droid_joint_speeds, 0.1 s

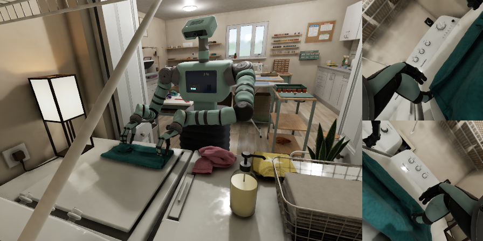R joints 2 28 -7 124 23 -66 44, 470 -272 71, 46 0 -89, 89 0 46, 34, tips 13 16 104, 17 63 105, 3 62 105. L joints 64 20 -80 96 26 -96 116, 503 -55 61, 47 0 -88, -87 19 -46, 29, tips 13 -18 104, 18 -60 106, 4 -60 105. Torso joints 342. Base. Camera 1094 303 470, -86 -38 -35, -38 92 -6

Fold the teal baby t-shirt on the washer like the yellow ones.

[0.19, 0.05, 0.14, 0.17, 0.66, -0.80, 0.21, 0.58, 0.000, 0.000, 0.000, 0.000, 0.000, 0.000, 0.000, 0.000, 0.000, 0.02, 0.04, 0.29, 0.19, 0.56, -0.18, -0.17, 0.64, 0.000, 0.000, 0.000, 0.000, 0.000, 0.000, 0.000, 0.000, 0.000, 0.000, 0.000, 0.000, 0.00]
